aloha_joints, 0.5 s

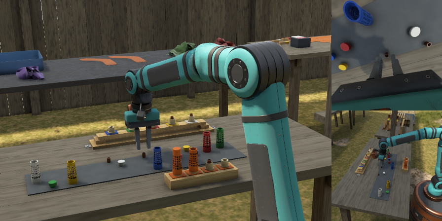R joints -19 9 99 0 72 19, 695 223 48, 0 0 -100, 0 100 0, 24. Camera -786 497 634, 93 -22 -30, -24 -97 -3
[-0.338, 0.150, 1.735, 0.000, 1.253, 0.336, 0.22]

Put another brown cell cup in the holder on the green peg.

[-0.338, 0.157, 1.760, 0.002, 1.222, 0.335, 0.22]
